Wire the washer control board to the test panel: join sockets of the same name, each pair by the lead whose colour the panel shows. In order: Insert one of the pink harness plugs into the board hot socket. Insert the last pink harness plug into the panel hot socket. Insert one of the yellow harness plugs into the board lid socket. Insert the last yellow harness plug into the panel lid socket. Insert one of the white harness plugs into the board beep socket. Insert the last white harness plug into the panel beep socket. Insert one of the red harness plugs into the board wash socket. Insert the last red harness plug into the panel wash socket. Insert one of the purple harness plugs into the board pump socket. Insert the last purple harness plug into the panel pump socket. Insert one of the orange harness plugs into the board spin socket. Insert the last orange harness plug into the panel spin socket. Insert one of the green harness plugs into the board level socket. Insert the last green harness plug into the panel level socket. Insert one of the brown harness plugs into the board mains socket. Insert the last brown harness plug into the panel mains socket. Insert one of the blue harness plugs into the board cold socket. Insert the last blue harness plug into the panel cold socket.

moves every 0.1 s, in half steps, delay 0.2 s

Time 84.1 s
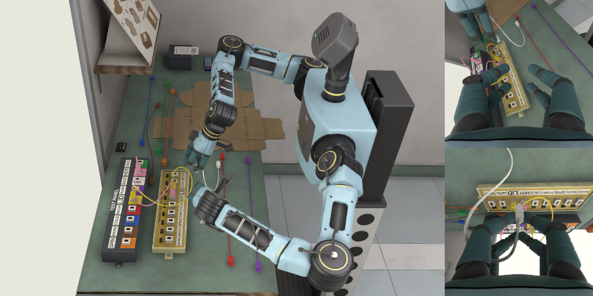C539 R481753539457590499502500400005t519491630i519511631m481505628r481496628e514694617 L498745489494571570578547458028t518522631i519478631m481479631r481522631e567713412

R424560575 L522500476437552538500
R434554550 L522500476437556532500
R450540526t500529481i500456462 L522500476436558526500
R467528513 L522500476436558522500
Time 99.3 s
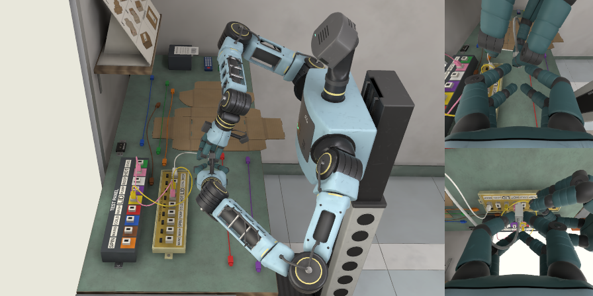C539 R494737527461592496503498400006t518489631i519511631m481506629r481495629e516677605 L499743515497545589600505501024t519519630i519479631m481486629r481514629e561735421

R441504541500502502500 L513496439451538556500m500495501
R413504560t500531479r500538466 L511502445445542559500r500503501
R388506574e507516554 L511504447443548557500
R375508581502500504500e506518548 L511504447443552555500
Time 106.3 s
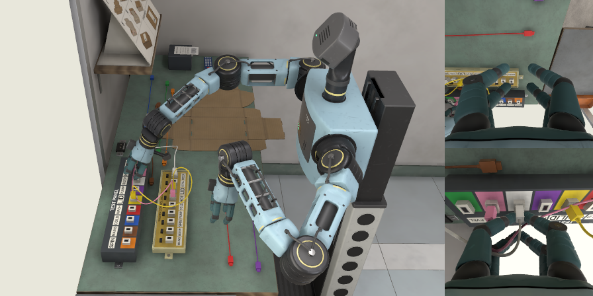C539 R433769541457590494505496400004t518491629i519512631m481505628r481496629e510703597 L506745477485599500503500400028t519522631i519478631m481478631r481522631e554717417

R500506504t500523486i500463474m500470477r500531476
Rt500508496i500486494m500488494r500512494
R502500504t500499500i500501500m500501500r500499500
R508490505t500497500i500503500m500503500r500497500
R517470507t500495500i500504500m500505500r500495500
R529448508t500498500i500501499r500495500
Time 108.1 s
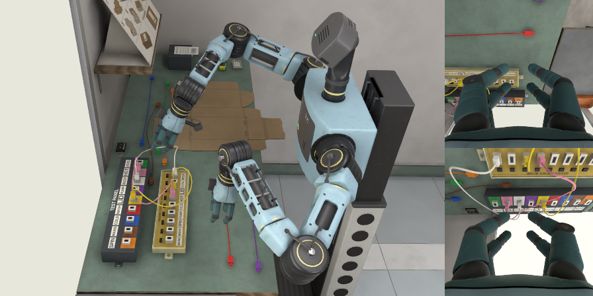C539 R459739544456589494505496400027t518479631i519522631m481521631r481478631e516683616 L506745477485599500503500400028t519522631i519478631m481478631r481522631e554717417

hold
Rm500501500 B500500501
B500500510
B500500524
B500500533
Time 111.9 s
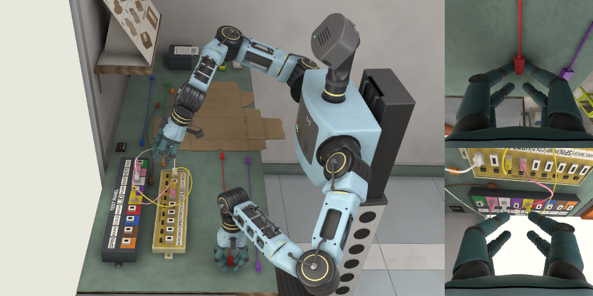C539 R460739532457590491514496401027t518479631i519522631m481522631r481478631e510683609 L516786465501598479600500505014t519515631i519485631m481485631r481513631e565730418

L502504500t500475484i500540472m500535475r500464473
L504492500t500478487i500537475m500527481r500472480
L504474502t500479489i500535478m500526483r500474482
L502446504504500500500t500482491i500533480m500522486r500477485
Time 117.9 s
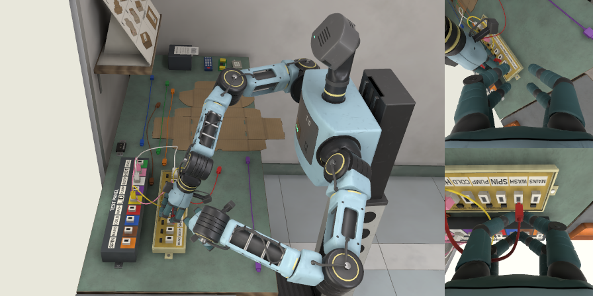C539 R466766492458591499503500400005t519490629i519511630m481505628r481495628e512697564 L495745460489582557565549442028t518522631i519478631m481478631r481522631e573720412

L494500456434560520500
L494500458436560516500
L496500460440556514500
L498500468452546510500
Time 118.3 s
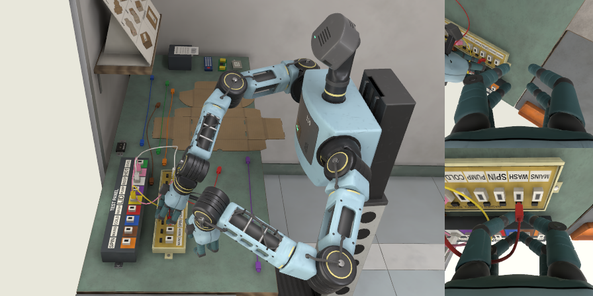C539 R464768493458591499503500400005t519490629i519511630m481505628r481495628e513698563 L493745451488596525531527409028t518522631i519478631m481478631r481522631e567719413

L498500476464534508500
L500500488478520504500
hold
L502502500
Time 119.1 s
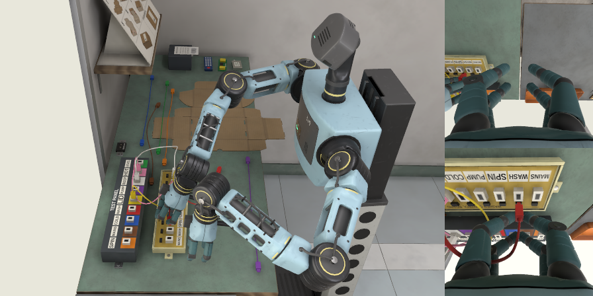C539 R464768493458591499503500400005t519490629i519511630m481505628r481495628e512698563 L492745444486599500503500400028t518522631i519478631m481478631r481522631e565718414

R502528506
R502524504496500500500
R502520502
R502518502
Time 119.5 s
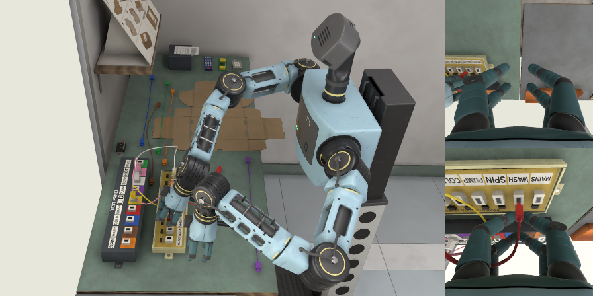C539 R464771493457590497503498400005t519490629i519511630m481505628r481495628e512700565 L492745444486599500503500400028t518522631i519478631m481478631r481522631e565718414

R502518502
R502518504
R502518504
R502520504
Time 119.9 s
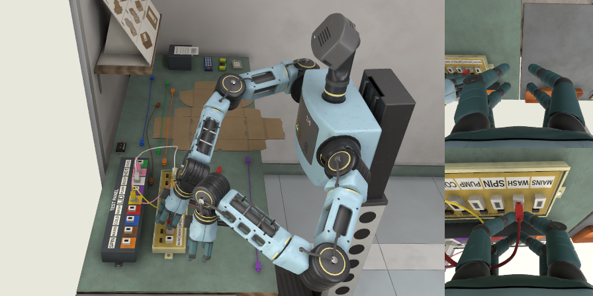C539 R464773493457590496503497400005t519490629i519511630m481505628r481495628e512701564 L492745444486599500503500400028t518522631i519478631m481478631r481522631e565718414

hold
hold
hold
R502510504
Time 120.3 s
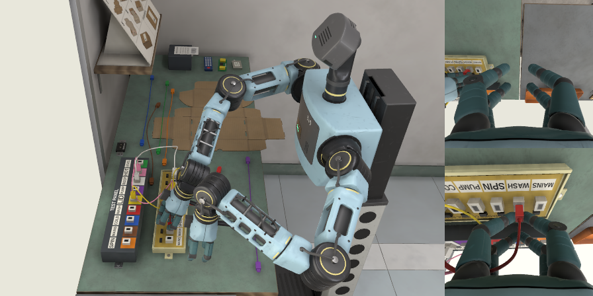C539 R465775493457590496503497400004t519490629i519511630m481505628r481495628e512702564 L492745444486599500503500400028t518522631i519478631m481478631r481522631e565718414

hold
hold
R502518504
R502528504
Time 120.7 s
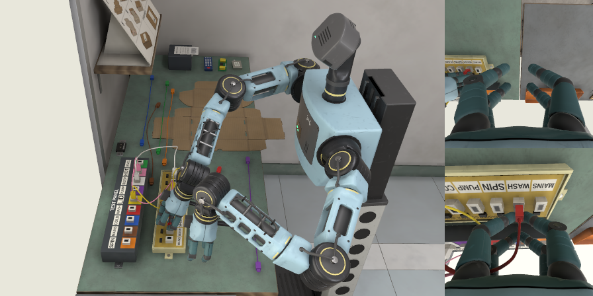C539 R465775493457590496503497400004t519490629i519511630m481505628r481495628e512702564 L492745444486599500503500400028t518522631i519478631m481478631r481522631e565718414

R502530504
R502526504
R500516504
R500504502
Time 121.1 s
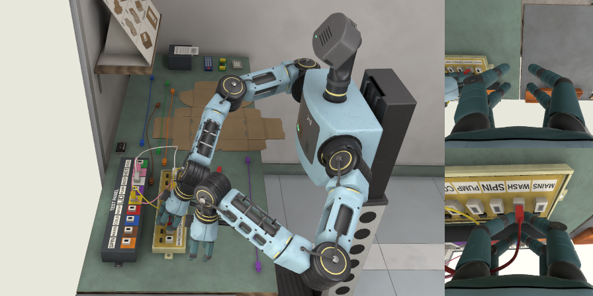C539 R465775493457590496503496400004t518491629i519511630m481505628r481495628e512703564 L493745445485599500503500400028t518522631i519478631m481478631r481522631e565718414

R502502502
R502502502
hold
hold
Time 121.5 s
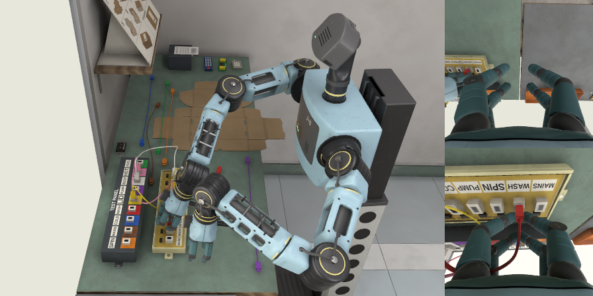C539 R464775493458591496503497400004t519491629i519511630m481505628r481495628e512703564 L492745444486599500503500400028t518522631i519478631m481478631r481522631e565718414

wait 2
Rt500526484i500459468m500467473r500533473
Rt500513493i500475485m500482489r500518489
R504500502t500498501i500497498m500504501r500496501
R508490504t500492502i500507501m500513503r500487503
R518470504t500491502i500507501e498472508
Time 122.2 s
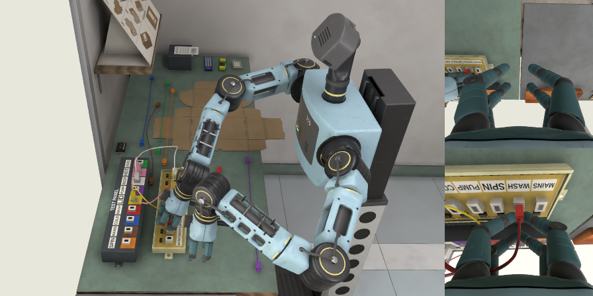C539 R464775493457590496503497400006t519490629i519512630m481505628r481495628e512703564 L492745444486599500503500400028t518522631i519478631m481478631r481522631e565718414

R528446506t500490502i500509501m500512503r500488503e496454514
R540420506i500507500m500509501r500491501
R550402508t500497500i500504500
R556390512500502500500
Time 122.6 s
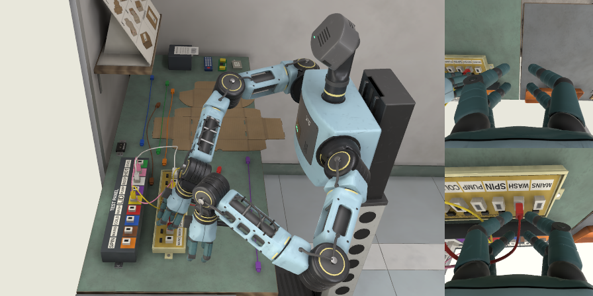C539 R467770493457590496503497400023t519480631i519519631m481518631r481482631e511697567 L492745444486599500503500400028t518522631i519478631m481478631r481522631e565718414

R560386522498508498500
R562402546496522494500e500432548
R562424574492538488500e496442566
R560454608488556484500e492454590
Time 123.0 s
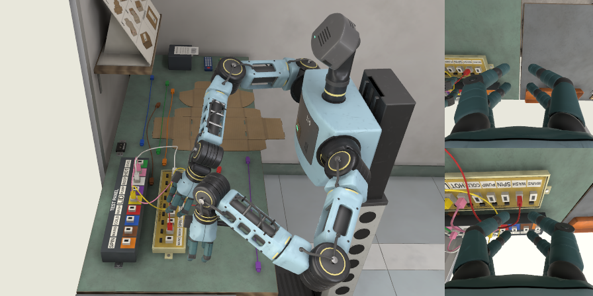C539 R474755495457590496502496400028t519478631i519522631m481522631r481478631e511689571 L492745444486599500503500400028t518522631i519478631m481478631r481522631e565718414

R558476636484572480500e490468612
R556492654482582478500e494478628
R556498662482588476500e502484636
R556508662486590476500
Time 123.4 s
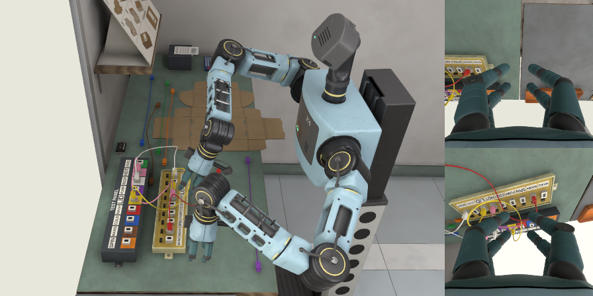C539 R485745511464593501471490405028t519478631i519522631m481522631r481478631e509679589 L492745444486599500503500400028t518522631i519478631m481478631r481522631e565718414

R556518658490592478500
R556538652494594480500
R554558646496594482500
R550580640500596482500e526530602
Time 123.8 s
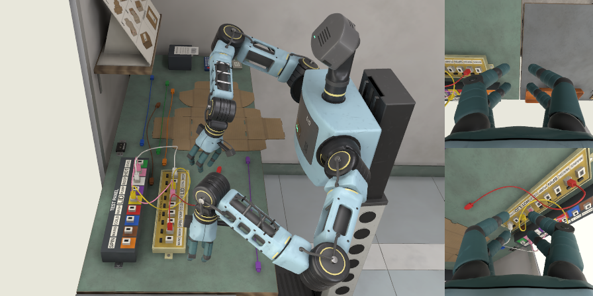C539 R493746536477597506429488430028t519478631i519522631m481522631r481478631e511679610 L492745444486599500503500400028t518522631i519478631m481478631r481522631e565718414

R548594634502594484500
R544604622506592486500
R540604606506584488500
R530590582506568492500
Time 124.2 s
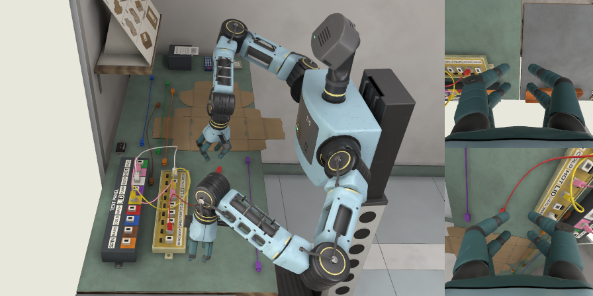C539 R501758558491599513403495474028t519478631i519522631m481522631r481478631e515685626 L492745444486599500503500400028t518522631i519478631m481478631r481522631e565718414

R522570558506550494500
R512544534506530498500
hold
R504508506502506500500
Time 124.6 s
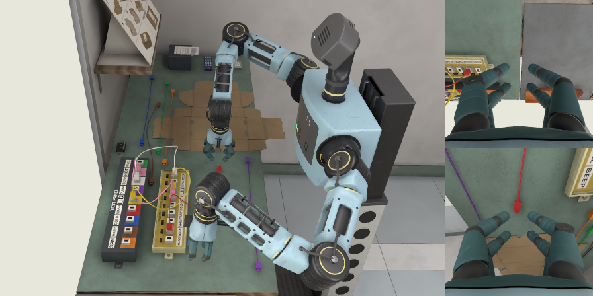C539 R506772571502598517401500511028t519478631i519522631m481522631r481478631e518691632 L492745445486599500503500400028t518522631i519478631m481478631r481522631e565718414

hold
hold
R502502502
hold
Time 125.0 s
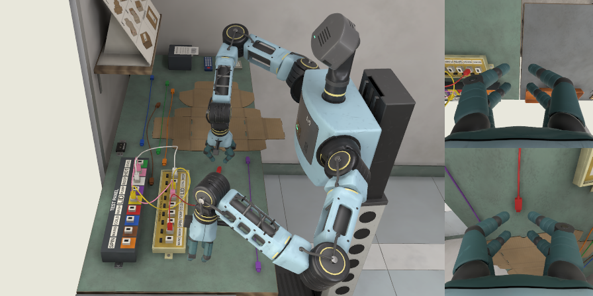C539 R506773572503598519401500515028t519478631i519522631m481522631r481478631e517692632 L492745444486599500503500400028t518522631i519478631m481478631r481522631e565718414

hold
R500502500
hold
R500502500
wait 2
R502518504502500500500t500503499i500496499m500497499r500503499
R504534508504502500500t500506498i500490497m500491497r500509497
R504554514508502498500t500502499i500496499m500496499r500504499
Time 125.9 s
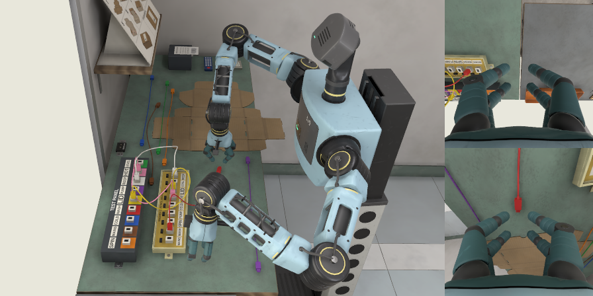C539 R506774572503598519401500515027t519478631i519522631m481522631r481478631e517692632 L492745444486599500503500400028t518522631i519478631m481478631r481522631e565718414

R504566516508502498500t500505499i500491498m500491498r500509498e486524484
R504560516t500497502i500505502m500504502r500496502e488520482
R504548512t500502502i500499502m500499502r500501502
R504530508t500502501i500499502m500499502r500501502
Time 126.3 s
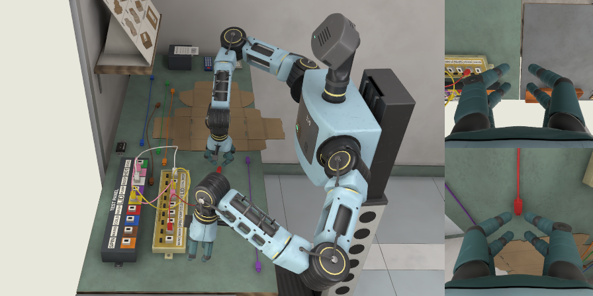C539 R506780574504597522401500516017t519482630i519515629m481516629r481484629e516695630 L492745444486599500503500400028t518522631i519478631m481478631r481522631e565718414

Rt500505500
R502508502t500506500i500496500m500495500r500505500
Rt500508497i500489496m500490496r500510496
Rt500518491i500472485m500475486r500525486
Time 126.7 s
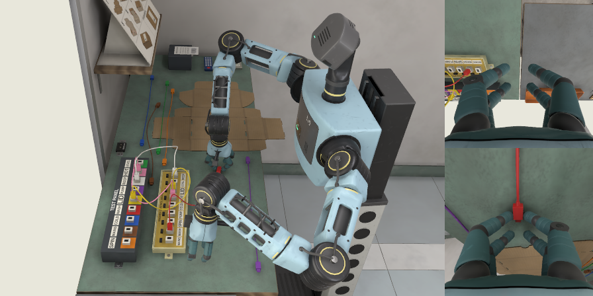C539 R507786575504597523401500516014t519485631i519515631m481515631r481485631e515697629 L492745444486599500503500400028t518522631i519478631m481478631r481522631e565718414

R502504502t500524486i500462475m500467477r500533477
R504492502t500520489i500465479m500476484r500524484
R504474502t500519490i500466480 L502498502500502500500
R502446498498498498500t500517492i500468482m500480488r500520488 L506494514500512500500
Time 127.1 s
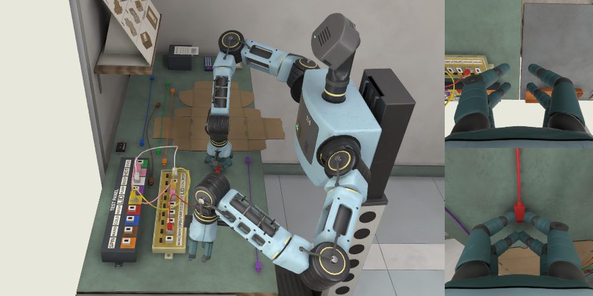C539 R506786575504597523401500516008t519489630i519514631m481505627r481495627e515697629 L492745444486599500503500400028t518522631i519478631m481478631r481522631e565718414

R502426492492496494500t500511495i500477489m500488494r500512494 L508486530500526498500e486496504
R500420478478486486500t500509496i500480491m500491496r500509496 L510474558502550494500e470482508
R498424462464478476500t500511495i500477489m500488494r500512494 L514460584504572490500e454466512
R496436446450468466500t500514494i500474487m500484492r500516492 L516450606506592488500e440452518
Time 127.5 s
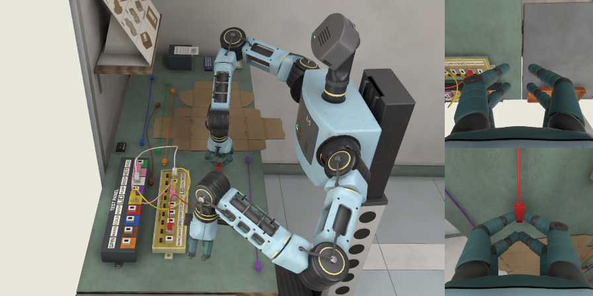C539 R507778574505598521401502515009t519488630i519513631m481505628r481495627e518693632 L493744447486599501495500400028t518522631i519478631m481478631r481522631e563717414

R494446434440462458500t500517492i500471484m500481489r500519489 L518442620508606488500e432440524
R494454426432458454500t500520490i500469481m500478486r500522486 L520438626512612490500e428440532
R494456424428456454500t500521489i500467479m500476484r500524484 L522436628516614492500e430432536
R494456422424458456500i500467480m500477485r500523485 L522436630518614494500e430440542
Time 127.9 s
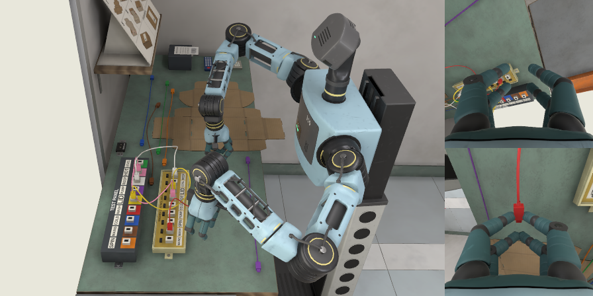C539 R506767565522598497403522495009t519488630i519513631m481505628r481495628e520694636 L495736463495600509449505414028t518522631i519478631m481478631r481522631e554709417

R494458420422460460500t500520490 L524438630522614496500
R496460420418466466500 L522438630526614500500e430452560
R496462420414470470500 L522440632530614502500e434452564
R496460420410474474500 L522442632532612504500e436454570
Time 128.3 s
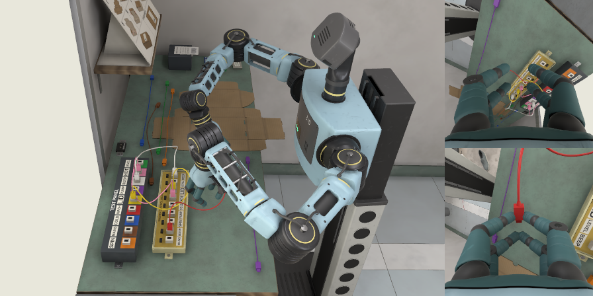C539 R506760552548582469415535461008t519488630i519513631m481505628r481495628e517701633 L498726484507598517409513461028t518522631i519478631m481478631r481522631e543701425

R498460420410476476500 L520446632534610506500e434470580
R498462422412478476500e486588454 L518460628536604508500e436490578
R498466426416480478500e492604442 L514478620538596508500e446506580
R498474438430484480500e498602442 L512494598532576508500
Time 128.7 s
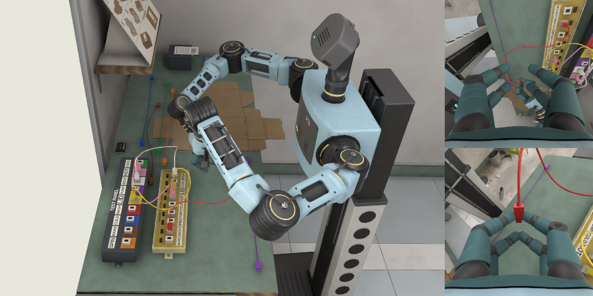C539 R505752539565553445427522435008t519488630i519513631m481505628r481495628e515712628 L501717505518595525403512523028t518522631i519478631m481478631r481522631e533695436

R500482452446490486500e502584450 L508502572526556506500
R502490472468494490500e504554466 L506504544516532504500
hold
R504500494494500498500t500514494i500475486m500485491r500515491 L504502508504506502500
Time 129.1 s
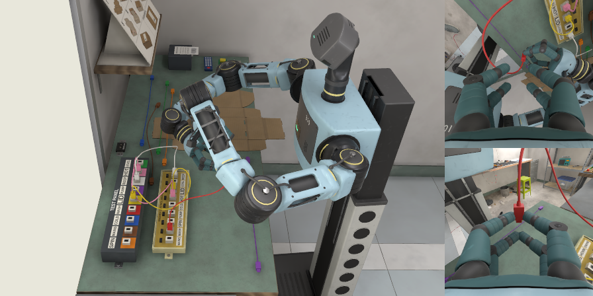C539 R505747530574525437435502424008t519488630i519513631m481505628r481495628e515726620 L503715520527591531421502561028t518522631i519478631m481478631r481522631e527697445

Rt500508498i500483493m500493497r500507497
Ri500484493r500506497
Rt500509497m500493497
Rm500493497
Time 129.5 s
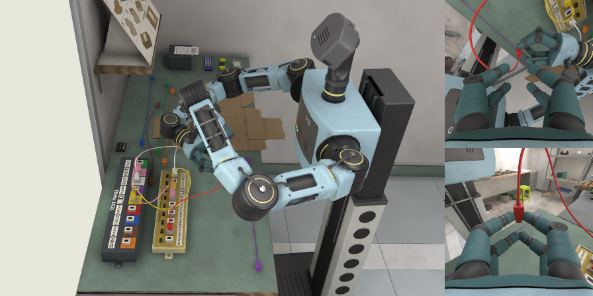C539 R505747528575521437435500424009t519487631i519513631m481506628r481494628e515727620 L503715522528591532424500565028t518522631i519478631m481478631r481522631e527698446

Rt500509496i500486494m500494497r500506497
R504500500t500509497r500505498 L502502498
R504500498t500508497i500487495m500495498
hold
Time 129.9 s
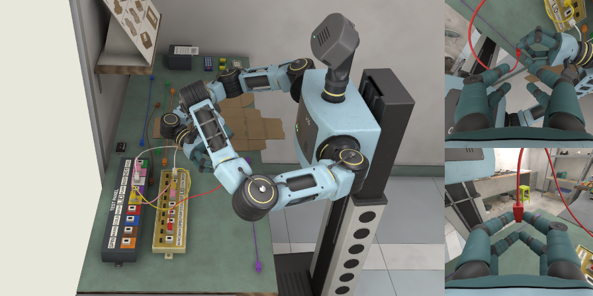C539 R505747528575521437435500424010t519487631i519513631m481506628r481494628e515727620 L503715522527591532424500565028t518522631i519478631m481478631r481522631e527698446

L504502498
hold
Rr500505498
Rm500496498
Ri500487495r500504498
Rt500507497 L506510502t500498500i500504499m500504499r500496499
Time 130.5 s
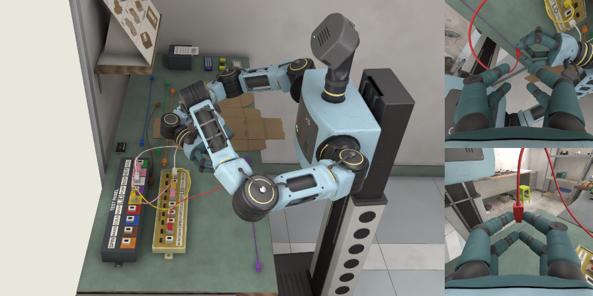C539 R505747528575521437435500424010t519487631i519513631m481506629r481494628e515727620 L503715521527591532424500565028t518522631i519478631m481478631r481522631e527698446

L510526508t500491497i500515495m500515495r500486495
L518550516t500496499i500506498m500507498r500494498
L526576526t500490497i500515495m500516495r500485495
Rt500508497i500486494m500494497r500506497 L532590530t500503502i500494503m500493503r500506503
Rt500509497 L532590530m500492503
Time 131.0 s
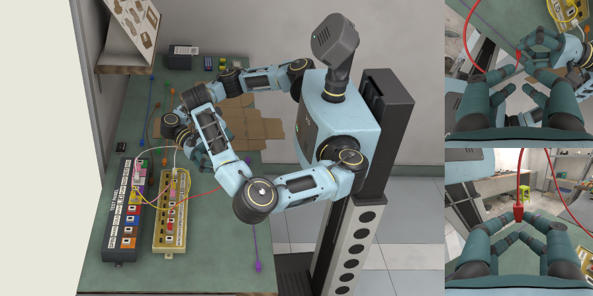C539 R505747528575521437435500424010t519486631i519513631m481506628r481494628e515727620 L505720523527591532424500565013t518516629i519487628m481487629r481513628e527699445

L526576526e502528498
L520556520i500495501e502518498
L514536512t500495500i500505500m500504500r500496500e502512498
L508520506t500495500i500505500r500495500
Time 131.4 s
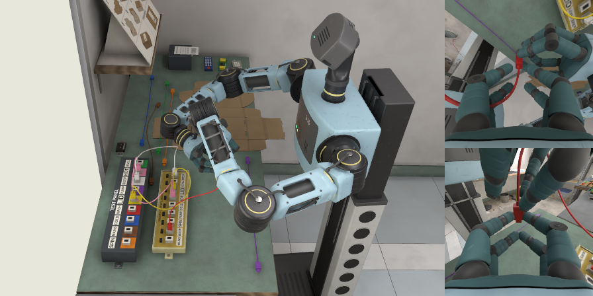C539 R505747528575521437435500424010t519487631i519513631m481506628r481494628e515727620 L509734528528591532424500565021t518519631i519482631m481482631r481518631e527707445

Lt500495500i500505500m500505500
L504506500t500495500i500505500m500505500r500495500
L504504500500500502500t500499500i500502500m500501500r500499500
Lt500491496i500514494m500513494r500487494
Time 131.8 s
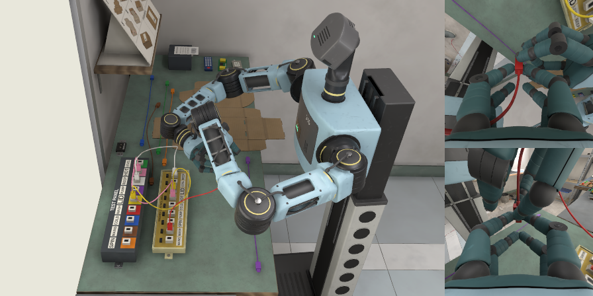C539 R505747528575521437435500424010t519487631i519513631m481506628r481494628e515727620 L510736529528591532424500565011t518513631i519487631m481487631r481513631e527708445

R502500500t500504499i500493498m500497499r500503499 L502502500t500482490i500528484m500526485r500474485
Rt500501500i500501500m500501500r500501500 Lt500477487i500534477m500532479r500468479
R494498508t500498500i500502500m500502500r500498500e502510496 Lt500479488i500532478m500525483r500475483
R482496518t500496500i500504500m500504500r500496500e502510496 Lt500479489i500534478m500526483r500474483
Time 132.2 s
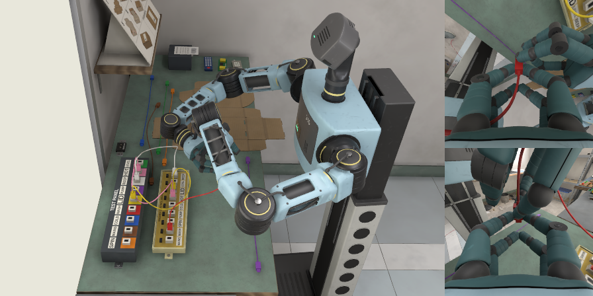C539 R505747528574521437435500424011t519486631i519513631m481507629r481493629e515727620 L510737529527591532424499565006t518511630i519489630m481495628r481505628e527708445

R468492538502498508500t500493500i500506500m500508501r500491501 Lt500479488i500534477m500526482r500474482
R458488558504496520500t500495500m500510502r500490502 Lt500478488m500527481
R460486574510492536500t500496500i500505500m500510502r500489502 L496502498498492500500t500472482i500541466m500534472r500466472
R474490584514488556500t500498500m500508502 L484502494494482500500t500471481i500543464m500535470r500465470
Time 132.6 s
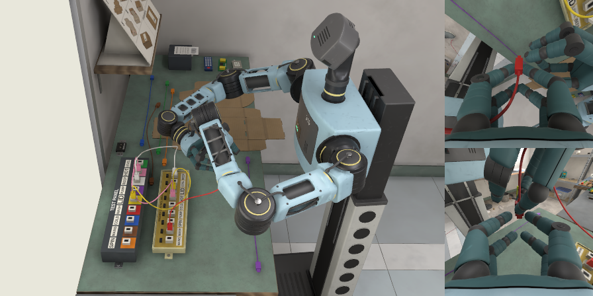C539 R501745533574524437436498423023t519480631i519519631m481514629r481487629e515727620 L510737529527591532424499565005t518510630i519489630m481495628r481505628e527708445

R488492588520484570500m500505501r500495501 L460502488488462500500i500543463m500535469r500465469
R500494590522482580500 L434502480480438500500
R506496590524480584500m500502500 L408504472472416502500
R508496590526478584500r500499500e538440572 L390504468470400504500e492460514
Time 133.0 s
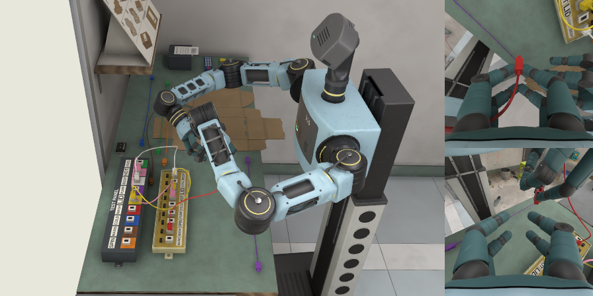C539 R497745547565553445444485418027t519478631i519522631m481521631r481479631e517719629 L504737527522592532414503551005t518510629i519489630m481495628r481505627e527707445

R508498588528474582500r500499500e540442566 L380506464472390506500e488458518
R510498588532470578500 L376506462476384508500e488462524
R510500586536466576500 L374508462480380510500e488468528
R510500586540466574500 L374508462486380514500
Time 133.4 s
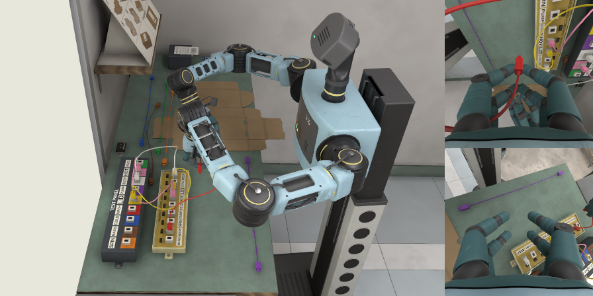C539 R498745561539584462465476410027t519478631i519522631m481522631r481478631e524710641 L486738522505597524400506496005t518510629i519489630m481495628r481505627e526701447

R510500584540466572500 L374512462492380518500
R510500582540466568500 L374514462498380520500
R510500570536470560500 L374516462504380524500
R508500554528476546500 L374518462510382526500
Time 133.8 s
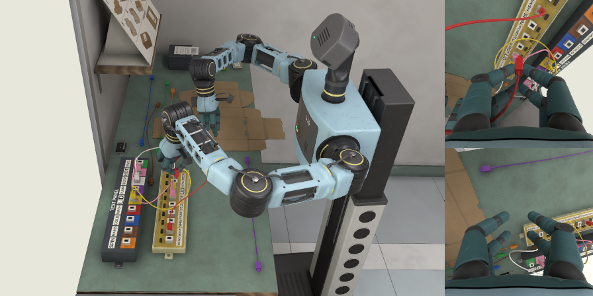C539 R498745574511598484487485402027t519478631i519522631m481522631r481478631e530707647 L468739517488598515418499443005t518510629i519489630m481495628r481505627e524698451

R506500534518484530500 L378522464514388528500e486502542
R504502518510492516500 L388530466516398528500e488506542
L406542472514416526500
L430558478510440520500
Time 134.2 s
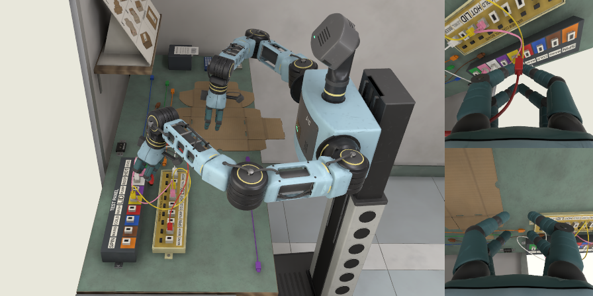C539 R498745583486599498503499400027t519478631i519522631m481522631r481478631e538704652 L445742511467594505475496403005t518510629i519489630m481495628r481505627e522699458

L454574486506462514500
L472582492504480508500
R504500498 L484578496
L492564498
